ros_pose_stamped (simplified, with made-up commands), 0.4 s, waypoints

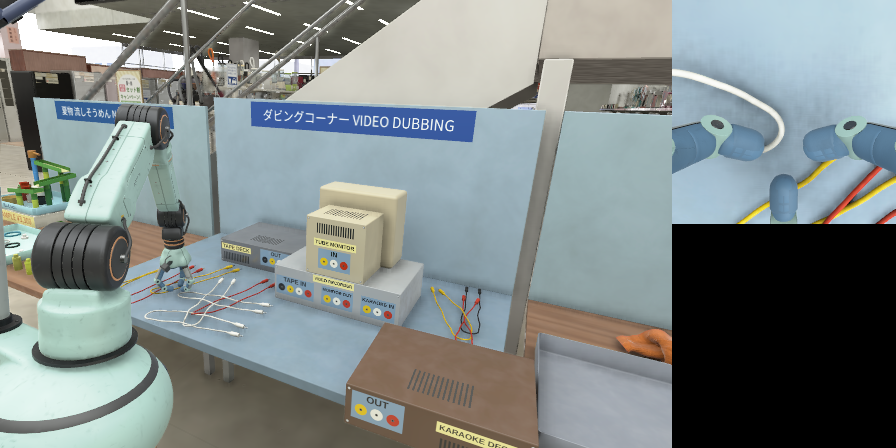R 427 277 18, 0 0 -100, 2 100 0, 28, tips 0 -22 133, 19 11 132, -19 11 133. Base. Camera -428 -682 622, 87 41 -29, 43 -90 4
pose: {position: {x: 0.4267, y: 0.2765, z: 0.0181}, orientation: {x: 0.009, y: 1.000, z: 0.000, w: 0.000}}
gripper: {position: 0.0277}
thumb: {thumb_x: 0.0000, thumb_y: -0.0220, thumb_z: 0.1329}
index: {index_x: 0.0189, index_y: 0.0106, index_z: 0.1324}
middle: {middle_x: -0.0191, middle_y: 0.0108, middle_z: 0.1328}
base: {forward: 0.0000, left: 0.0000, turn_left: 0.000}

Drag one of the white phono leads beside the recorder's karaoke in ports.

pose: {position: {x: 0.4256, y: 0.2756, z: -0.0009}, orientation: {x: 0.006, y: 1.000, z: 0.000, w: -0.002}}
gripper: {position: 0.0279}
thumb: {thumb_x: 0.0000, thumb_y: -0.0217, thumb_z: 0.1328}
index: {index_x: 0.0189, index_y: 0.0115, index_z: 0.1332}
middle: {middle_x: -0.0191, middle_y: 0.0109, middle_z: 0.1328}
base: {forward: 0.0000, left: -0.0001, turn_left: 0.000}
